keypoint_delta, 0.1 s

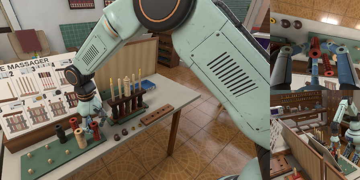R -188 444 428, 1 100 0, -96 1 -28, 40, tips 0 -28 146, 25 14 147, -24 14 147. Base. Camera 1360, -1 53 85, 100 2 0

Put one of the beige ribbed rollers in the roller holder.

R500493500496500499504500501t500500500i500500500m500500500 B500500500
